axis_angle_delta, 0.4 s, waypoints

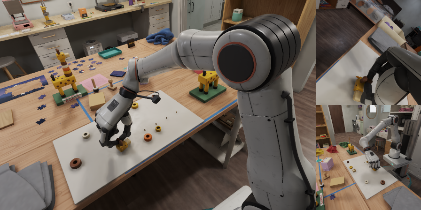R 533 220 38, 1 8 -100, -17 98 8, 0, tips 24 52 154, 26 78 157, 9 64 89, -14 61 80, -31 60 72. Base. Camera 36 286 586, 69 -36 -63, -50 -86 -7

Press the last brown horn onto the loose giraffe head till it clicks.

position: 0.0 0.0 -0.4; gripper: 0.0; thumb: 0.2 1.1 -0.6; index: 0.2 -1.0 -0.5; middle: 0.0 0.0 0.0; ring: -0.1 0.0 0.0; little: 0.1 0.0 0.0
base: 0.0 0.0 0.0
